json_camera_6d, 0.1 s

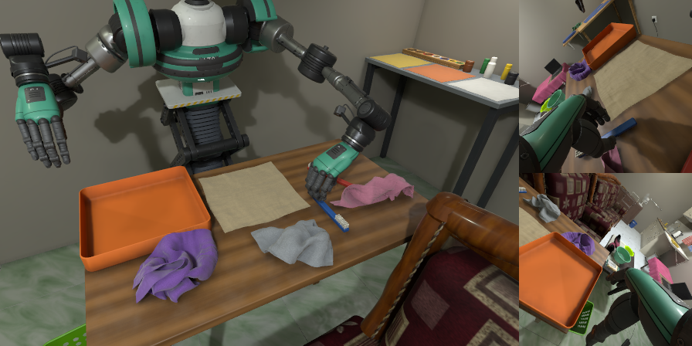R -438 -57 699, -1 83 56, 46 51 -73, 96, tips 15 -12 123, 21 106 124, 4 106 125, -13 107 122, -28 104 102. L 162 42 815, -1 82 57, 91 -22 34, 28, tips 15 -26 124, 21 -68 125, 4 -69 125, -12 -69 122, -27 -71 109. Base. Camera 541, 1 -83 -56
{"right": {"position": [-0.438, -0.057, 0.699], "rotation": [0.890, -0.253, 0.379, 0.455, 0.505, -0.733], "gripper": 0.096, "thumb": [0.015, -0.012, 0.123], "index": [0.021, 0.106, 0.124], "middle": [0.004, 0.106, 0.125], "ring": [-0.013, 0.107, 0.122], "little": [-0.028, 0.104, 0.102]}, "left": {"position": [0.162, 0.042, 0.815], "rotation": [-0.410, -0.526, 0.745, 0.912, -0.224, 0.344], "gripper": 0.028, "thumb": [0.015, -0.026, 0.124], "index": [0.021, -0.068, 0.125], "middle": [0.004, -0.069, 0.125], "ring": [-0.012, -0.069, 0.122], "little": [-0.027, -0.071, 0.109]}, "base": [0.000, 0.000, 0.000]}

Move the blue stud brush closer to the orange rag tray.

{"right": {"position": [-0.438, -0.058, 0.699], "rotation": [0.890, -0.253, 0.379, 0.455, 0.505, -0.733], "gripper": 0.096, "thumb": [0.015, -0.012, 0.123], "index": [0.021, 0.106, 0.124], "middle": [0.004, 0.106, 0.125], "ring": [-0.013, 0.107, 0.122], "little": [-0.028, 0.104, 0.102]}, "left": {"position": [0.162, 0.044, 0.816], "rotation": [-0.411, -0.526, 0.745, 0.912, -0.224, 0.344], "gripper": 0.028, "thumb": [0.015, -0.025, 0.124], "index": [0.021, -0.068, 0.126], "middle": [0.004, -0.068, 0.125], "ring": [-0.012, -0.069, 0.122], "little": [-0.027, -0.071, 0.109]}, "base": [0.000, 0.000, 0.000]}
